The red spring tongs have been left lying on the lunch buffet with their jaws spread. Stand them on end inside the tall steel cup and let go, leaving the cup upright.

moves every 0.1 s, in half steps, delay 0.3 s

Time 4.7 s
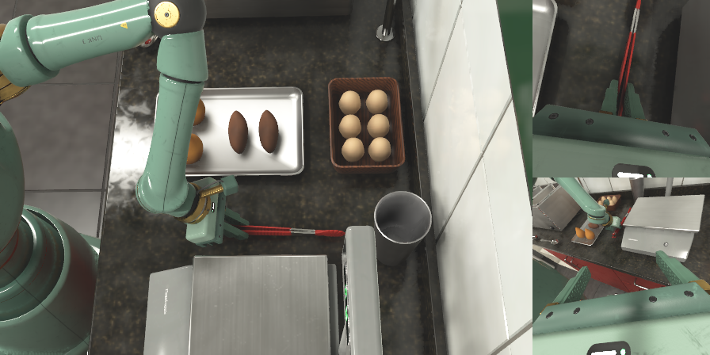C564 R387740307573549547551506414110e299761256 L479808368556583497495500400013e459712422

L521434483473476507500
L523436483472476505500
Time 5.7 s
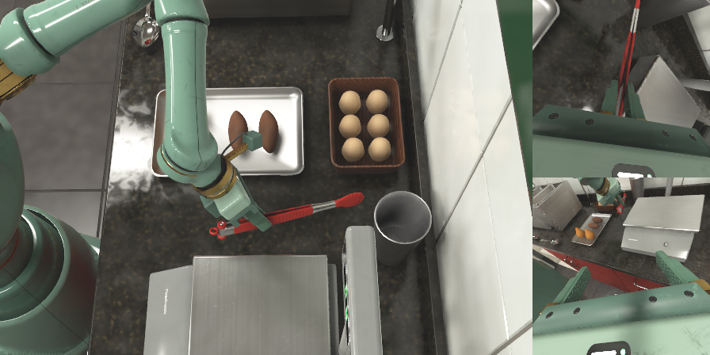C564 R387740307573549547551506414110e299761256 L491776360548586480541458419013e454710441

L533444498475474508500
L535444501475476508500
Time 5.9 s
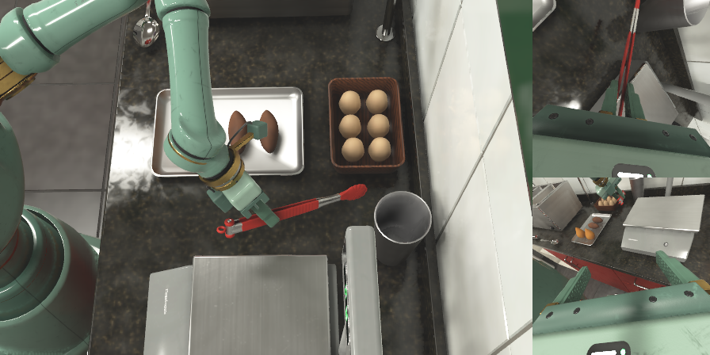C564 R387740307573549547551506414110e299761256 L495770359547585475549452428013e453709443

L534444503473476507500
L534446503473474509500
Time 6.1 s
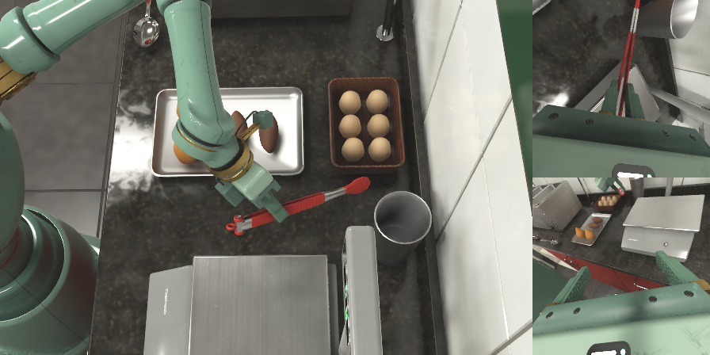C564 R387740307573549547551506414110e299761256 L498764359546584472558448438013e453709444

L535446501475474510500
L535446501475476510500
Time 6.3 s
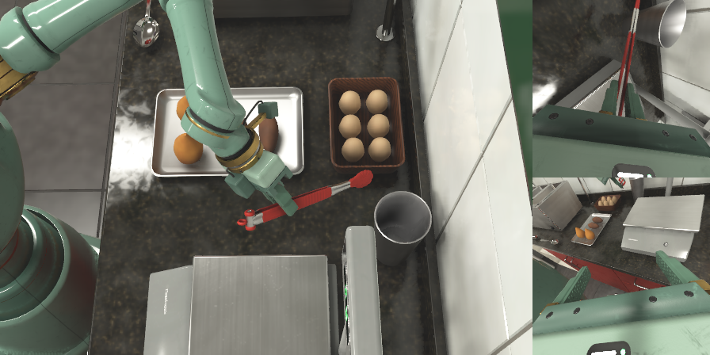C564 R387740307573549547551506414110e299761256 L502758359546583468566444449013e452710445

L534444503473476507500
L536446505473476507500
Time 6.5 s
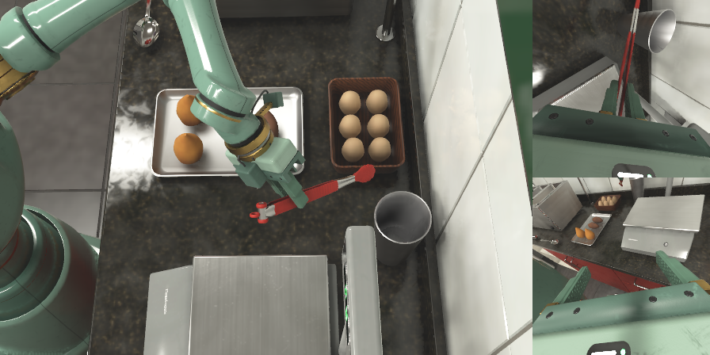C564 R387740307573549547551506414110e299761256 L506752359546582465573443462013e452709445

L536448505475476510500
L536448503475476510500
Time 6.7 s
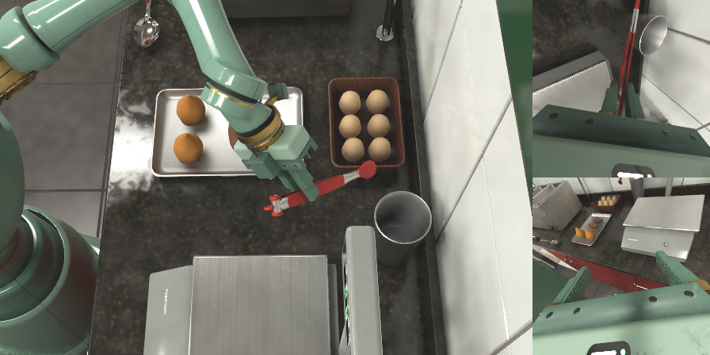C564 R387740307573549547551506414110e299761256 L510746359546580461578443475013e452709445

L536448503473476509500
L536450505471478509500e503502497
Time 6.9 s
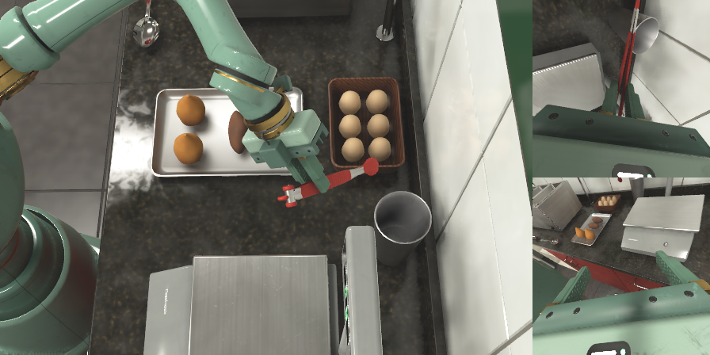C564 R387740307573549547551506414110e299761256 L514740359547577457582444488013e452708444

L536452505471478509500e506504493
L536454505470478511500
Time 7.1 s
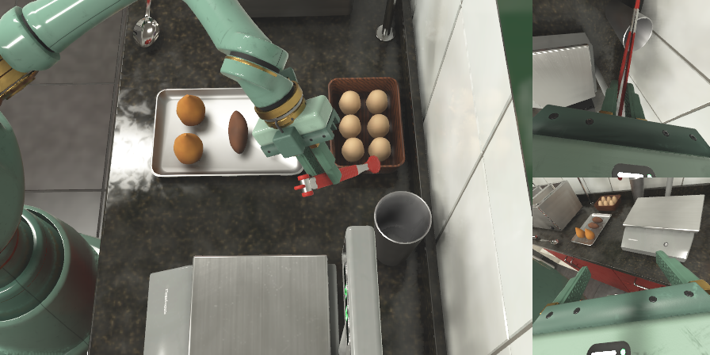C564 R387740307573549547551506414110e299761256 L519735360547575454585447501013e452707444

L534456503470478511500
L534458503473478509500
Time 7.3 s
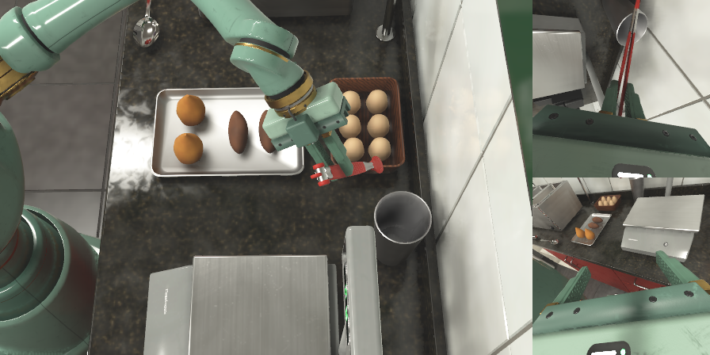C564 R387739307573549547551506414110e299761256 L523729360548572450586452515013e453708443

L536464505471480509500
L536470505471482509500
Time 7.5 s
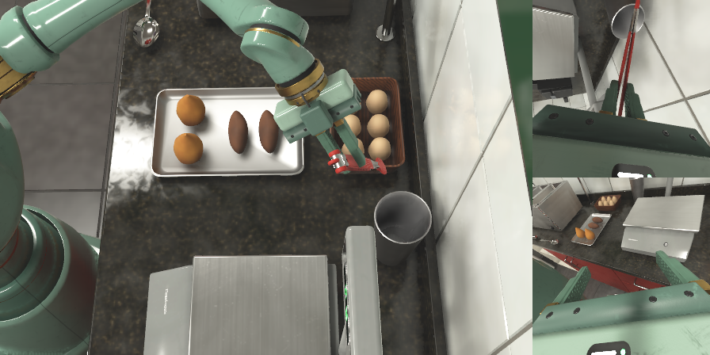C564 R387740307573549547551506414110e299761256 L527725360549568446587458527013e453707442

L534476505470482511500
L534484503470480511500
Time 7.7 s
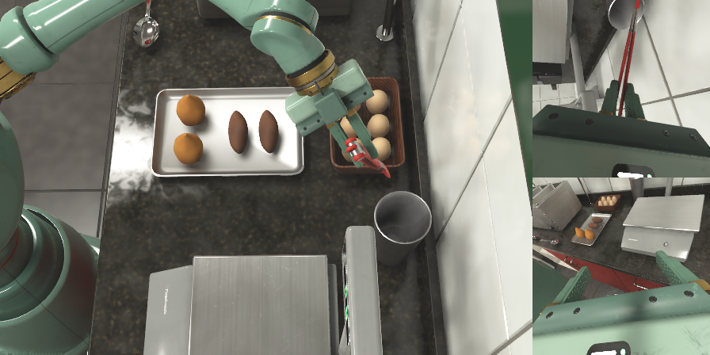C564 R387740307573549547551506414110e299761256 L531720360551564443586465538013e453707440

L535492501468480510500
L534498503470484511500
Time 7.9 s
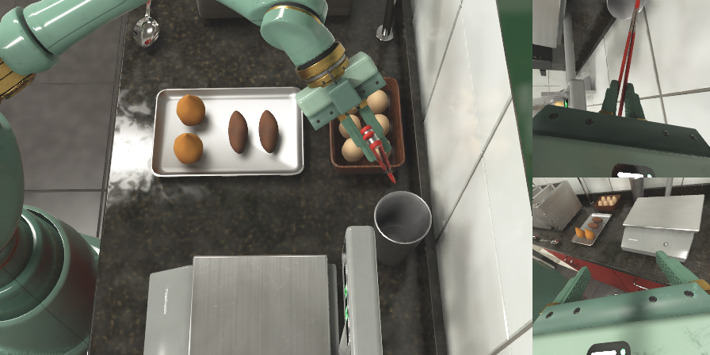C564 R387740307573549547551506414110e299761256 L535718361553560440584474548013e454707439

L530502504475486508500
L522504504480488505500
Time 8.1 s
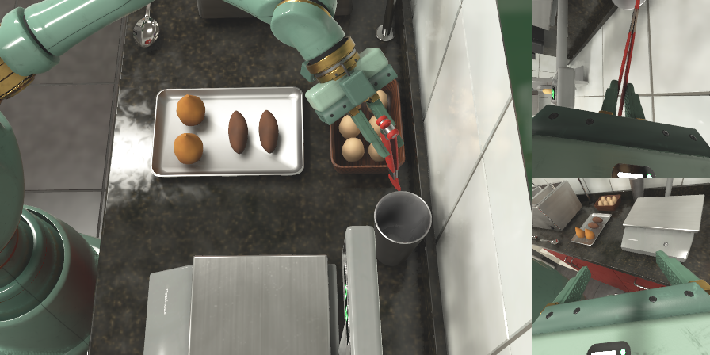C564 R387740307573549547551506414110e299761256 L539716361555555437581484557013e455708438

L510504503489494503500
hold
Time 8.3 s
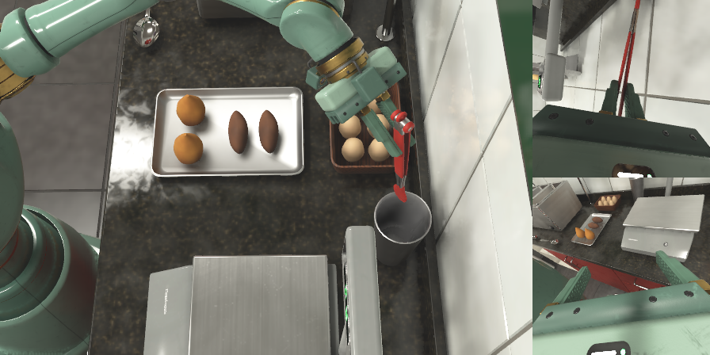C564 R387740307573549547551506414110e299761256 L543717361556550435578494563013e455710438

hold
hold
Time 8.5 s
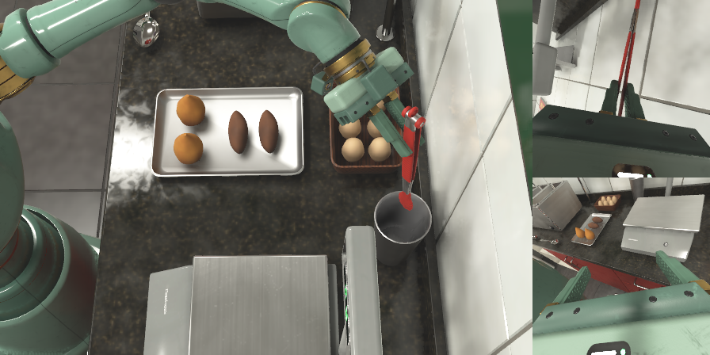C564 R387740307573549547551506414110e299761256 L545717362558547434575500566013e456711438

hold
hold
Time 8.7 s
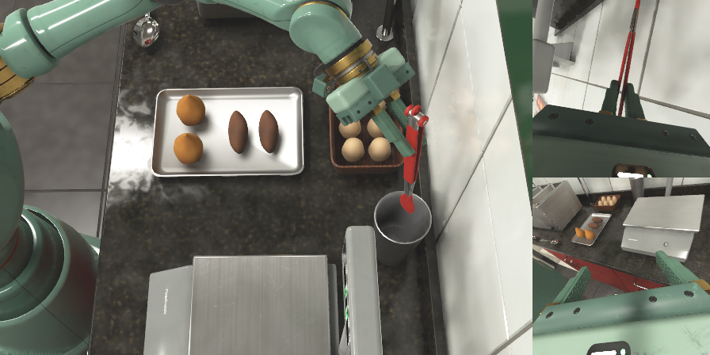C564 R387740307573549547551506414110e299761256 L545718362558547434575500566013e456711438

L498496499
hold
L498496501
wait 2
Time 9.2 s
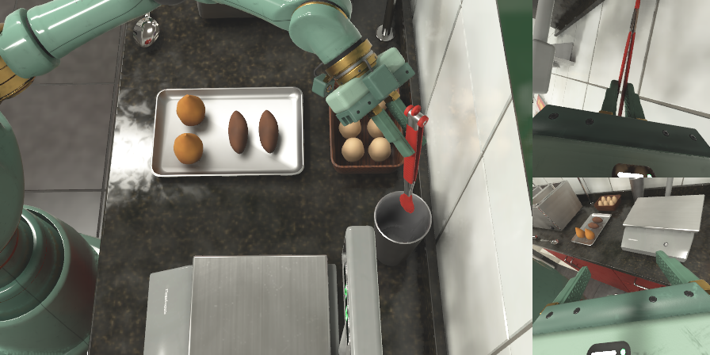C564 R387740307573549547551506414110e299761256 L545717361558547434575500566013e456711438

L500530500
L500566500
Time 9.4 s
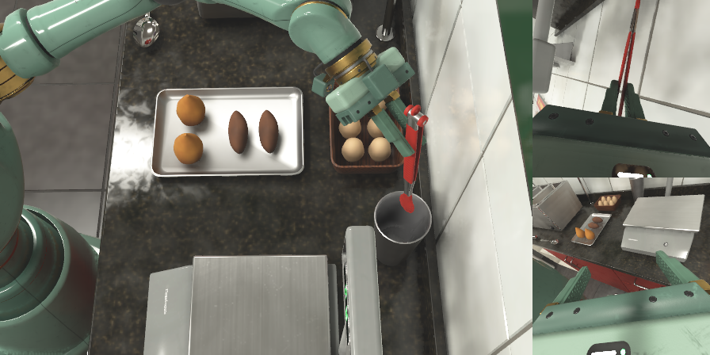C564 R387740307573549547551506414110e299761256 L545717362558547434575500566013e456711438

L502590501
L500600500
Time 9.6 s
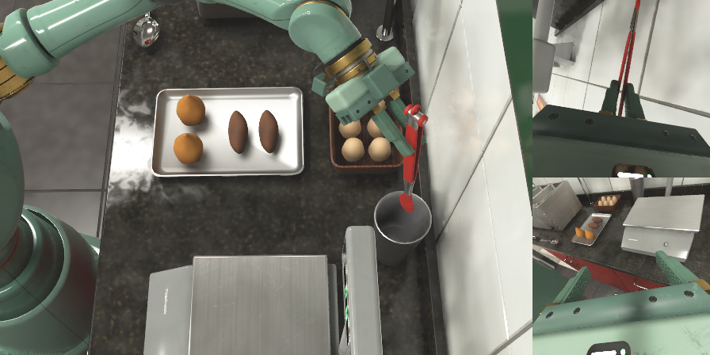C564 R387739307573549547551506414110e299761256 L545720361558547434575500566013e456712439

L499604498e502522509
L501604498e501514502
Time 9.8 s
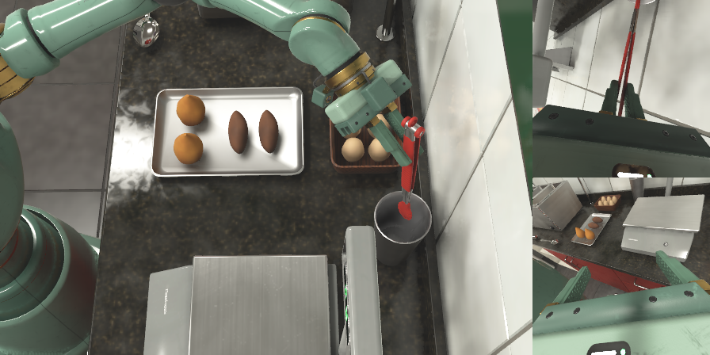C564 R387740307573549547551506414110e299761256 L545730361558547434575500566013e456715441

L502592501e503508495
L499582502e503510495
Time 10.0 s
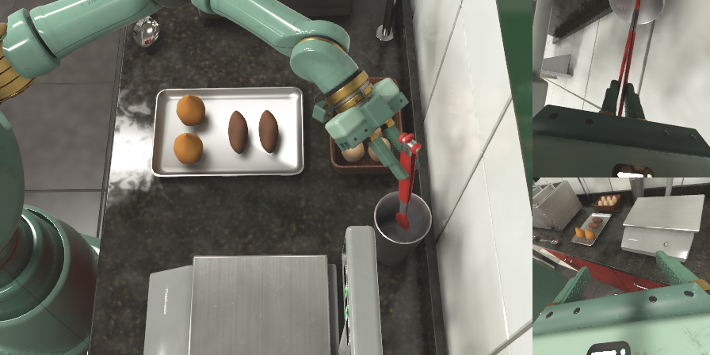C564 R387740307573549547551506414110e299761256 L545742361558547434575500566013e456718442

L499560502e504510493
L500542500e502506494
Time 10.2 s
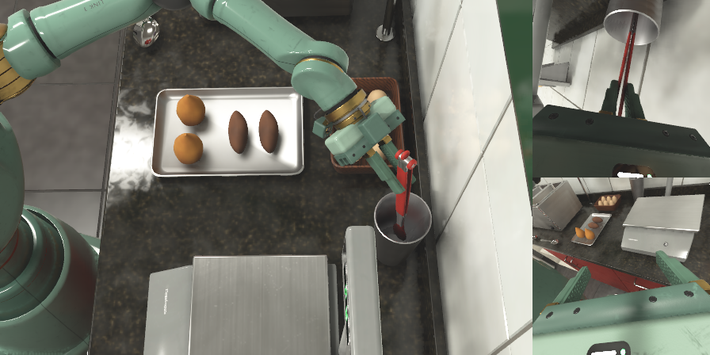C564 R387740307573549547551506414110e299761256 L546752361558547433575500566013e456719442

L500522500e503504495
L498512501e501502498
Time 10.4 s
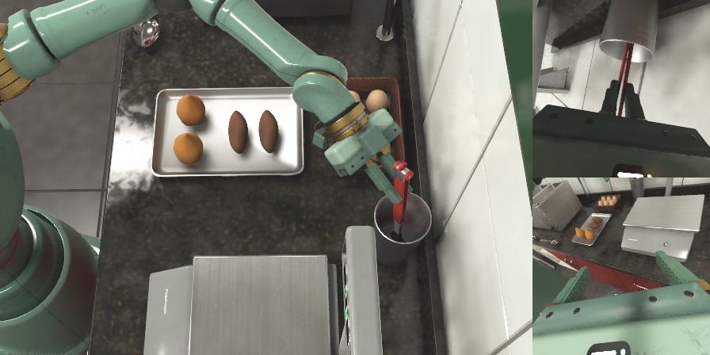C564 R387740307573549547551506414110e299761256 L546760361558547434575500566013e457721441

L498506501
hold
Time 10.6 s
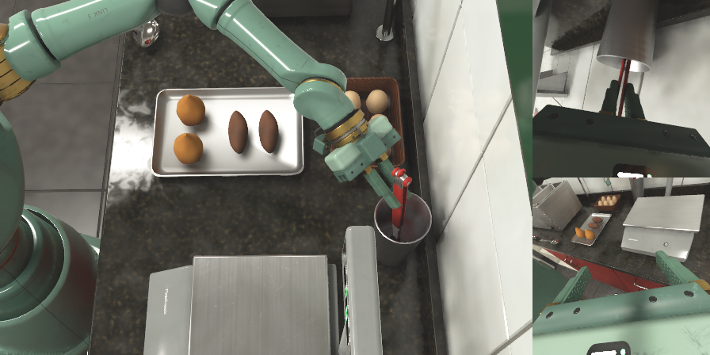C564 R387739307573549547551506414110e299761256 L546763361558547434575500566013e457721440

hold
L499502502501500502540
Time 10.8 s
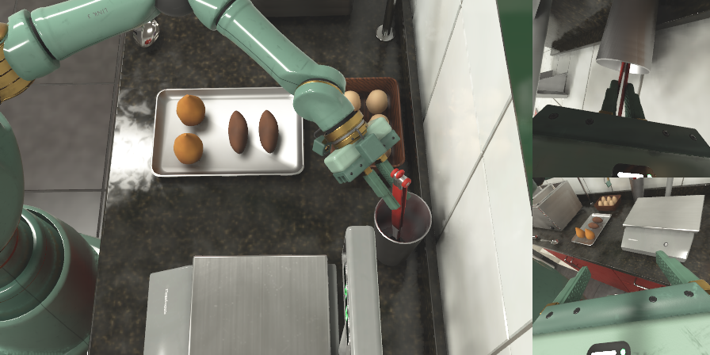C564 R387739307573549547551506414110e299761256 L546763361559546433575500566013e457721440

L497498503499500502540
Re502500501 L497496503499500502540e498490501
L494494507500500500523e498486501
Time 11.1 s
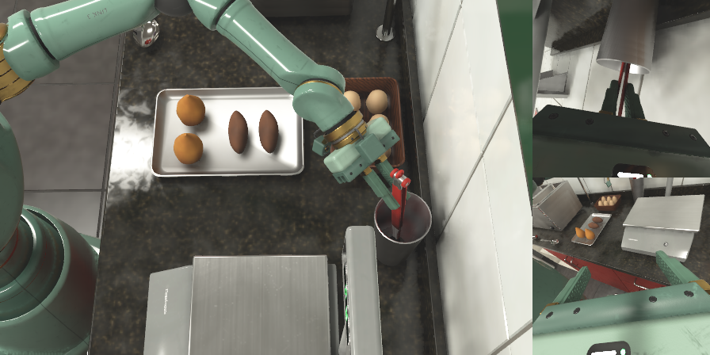C564 R387740307573549547551506414110e299761256 L546763361559547434575500566013e457721440

L485490517e489482518
L473486530500500500540
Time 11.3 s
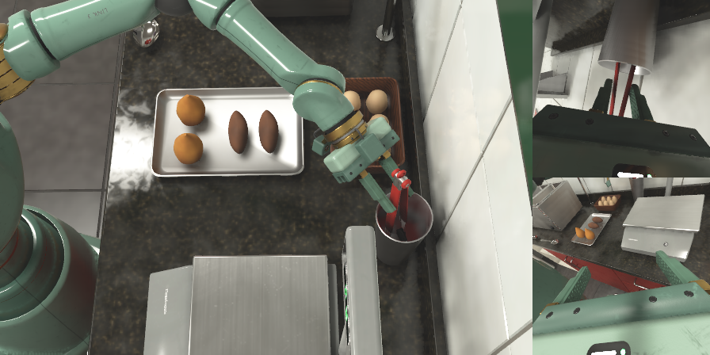C564 R387740307573549547551506414110e299761256 L545763362558547433575501566054e457720441

L461476548500500500540
L449470559500500500513e459498576
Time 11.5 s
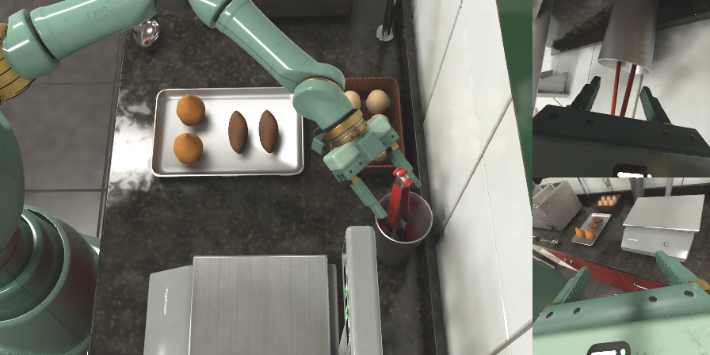C564 R387740307573549547551506414110e299761256 L545762362558547433575500566068e456718442

L448470555e459528578
L455476546e463568571
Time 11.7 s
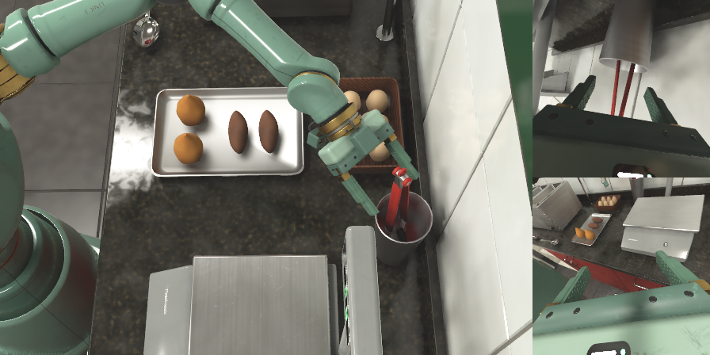C564 R387740307573549547551506414110e299761257 L541760366558547434575500566108e453716449

L462478535e474630551
L465478532e479650524
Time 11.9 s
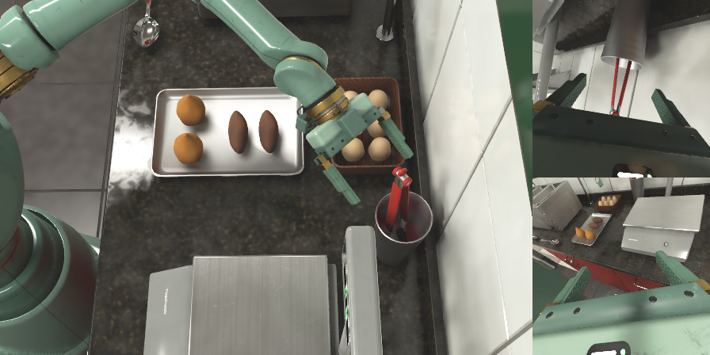C564 R387740307573549547551506414110e299761256 L536757373559546434575500566110e448719458

L467478539e479612509
L469478539e479564509
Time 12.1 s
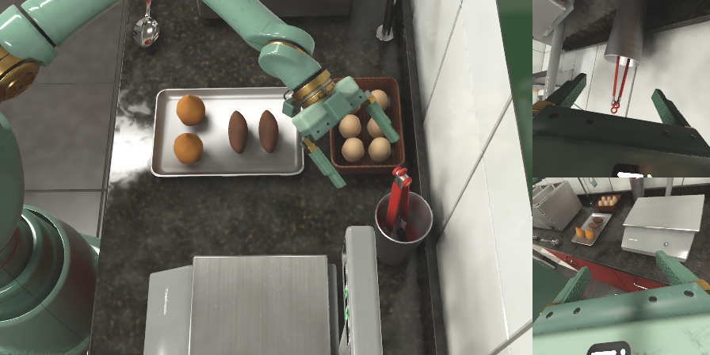C564 R387739307573549547551506414110e299761256 L531754378558546433575500566110e445732464

L480486528e486532507
L493494513
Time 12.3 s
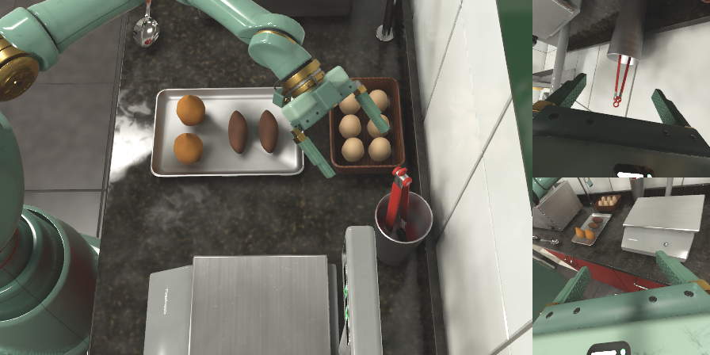C564 R387740307573549547551506414110e299761256 L528752381558546433575500566110e442746465

hold
hold
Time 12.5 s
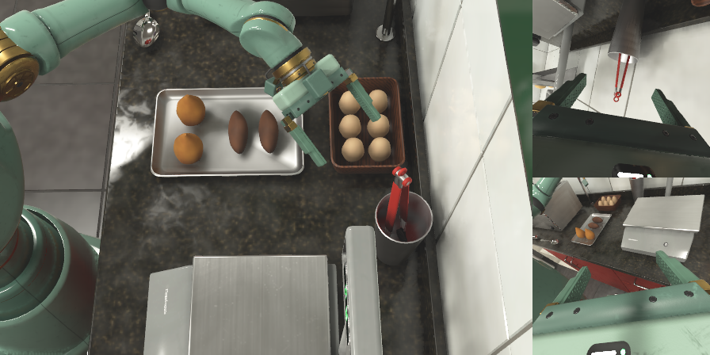C564 R387740307573549547551506414110e299761256 L524750385558546433575500566110e441750465

L499498502
hold
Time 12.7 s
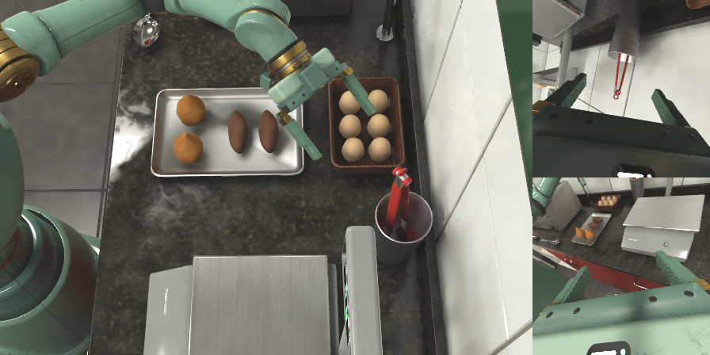C564 R387739307573549547551506414110e299761256 L524749386558547433575500566110e440750466

hold
hold
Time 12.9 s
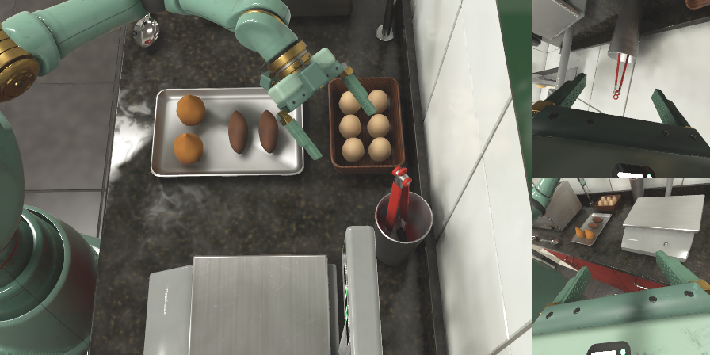C564 R387740307573549547551506414110e299761256 L524749386558547433575500566110e440750466

hold
hold
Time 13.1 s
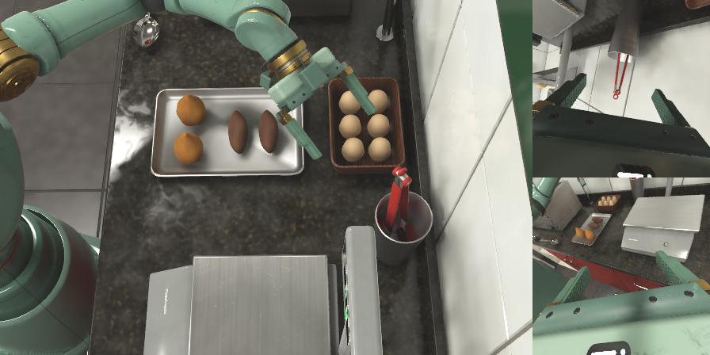C564 R387740307573549547551506414110e299761256 L524749386558547433575500566110e440750466

hold
hold
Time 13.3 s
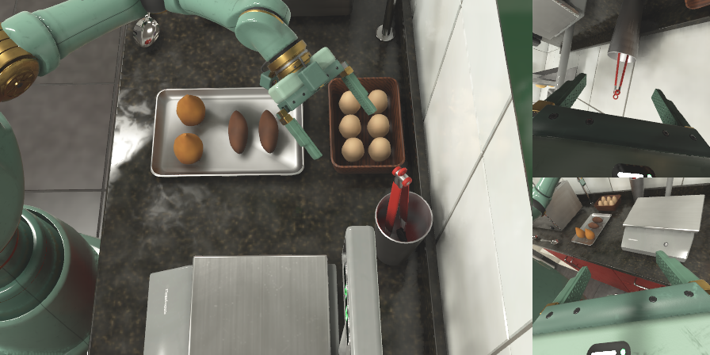C564 R387740307573549547551506414110e299761256 L524749386558547434575500566110e440750466

hold
hold
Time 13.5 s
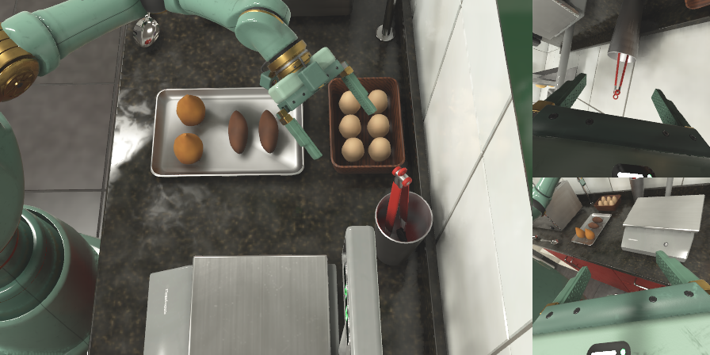C564 R387740307573549547551506414110e299761256 L524749386558547434575500566110e440750466

done
